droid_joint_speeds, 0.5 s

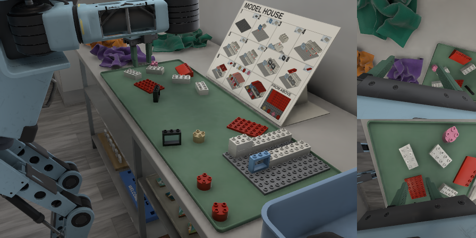R joints 120 13 -94 109 91 -85 -8, 400 11 81, 2 1 -100, 97 23 2, 46. L joints 134 40 -103 87 103 -89 46, 564 241 163, 0 0 -100, 0 -100 0, 110. Torso joints 404. Base. Camera 21 -1059 490, 38 78 -50, 90 -44 0

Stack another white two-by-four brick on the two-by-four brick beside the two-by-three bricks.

[-0.08, -0.35, -0.03, -0.22, -0.07, 0.01, -0.21, 0.58, 0.00, 0.00, 0.00, 0.00, 0.00, 0.00, 0.00, 0.00, 0.000, 0.000, 0.000, 0.000]
